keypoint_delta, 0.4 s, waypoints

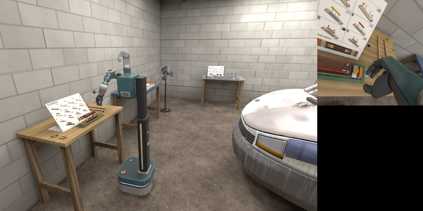R -649 616 1779, 8 100 -6, -76 10 64, 23, tips 15 28 125, 24 67 125, 6 66 125, -10 41 66, -21 39 60. Base. Camera 768, 0 33 94, 100 0 0

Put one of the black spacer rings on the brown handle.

R499500501504500496497501502t500500500i500500500m500500500r500500500l500500500 B490504475
